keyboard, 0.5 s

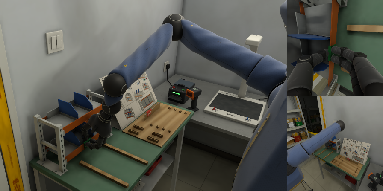R -200 719 946, -39 89 23, 78 45 -43, 3, tips 0 -28 180, 15 -2 168, -15 -2 168. Base. Camera 769, 3 44 90, 100 -6 0

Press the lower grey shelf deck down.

> r2 z3 thumb 0 -10 2 index 0 7 2 middle 0 5 2
